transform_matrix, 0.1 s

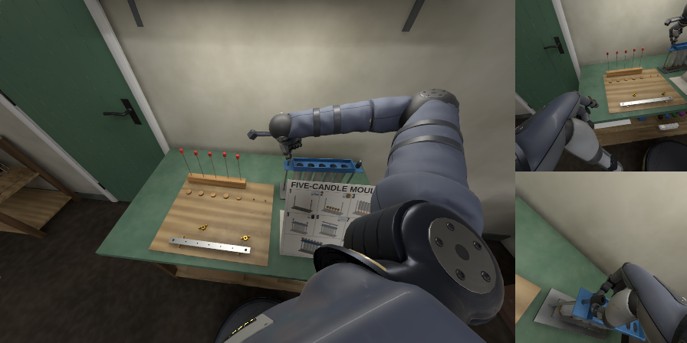R 463 -441 234, -20 -17 -96, 67 -74 0, 4, tips 16 33 124, 16 60 125, 7 45 63, -10 43 56, -22 41 51. L 400 341 332, -25 -43 -87, -87 50 0, 72, tips 15 12 123, 16 -105 124, 6 -43 74, -10 -40 66, -22 -39 60. Base. Head -35 47. Camera 115 -45 692, 56 -39 -73, -57 -82 0
right matrix: 0.713 0.673 -0.197 0.463 0.651 -0.739 -0.173 -0.441 -0.262 -0.005 -0.965 0.234; gripper: 0.004; thumb: 0.016 0.033 0.124; index: 0.016 0.060 0.125; middle: 0.007 0.045 0.063; ring: -0.010 0.043 0.056; little: -0.022 0.041 0.051
left matrix: -0.432 -0.867 -0.247 0.400 -0.753 0.498 -0.430 0.341 0.496 0.000 -0.869 0.332; gripper: 0.072; thumb: 0.015 0.012 0.123; index: 0.016 -0.105 0.124; middle: 0.006 -0.043 0.074; ring: -0.010 -0.040 0.066; little: -0.022 -0.039 0.060
base: 0.000 0.000 0.000
head: -0.609 0.820

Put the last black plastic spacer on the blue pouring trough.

right matrix: 0.713 0.673 -0.197 0.463 0.651 -0.740 -0.173 -0.441 -0.262 -0.005 -0.965 0.216; gripper: 0.000; thumb: 0.016 0.045 0.119; index: 0.018 0.048 0.121; ring: -0.010 0.043 0.055; little: -0.021 0.041 0.051
left matrix: -0.432 -0.867 -0.247 0.400 -0.753 0.498 -0.430 0.341 0.496 0.000 -0.868 0.333; index: 0.016 -0.106 0.124
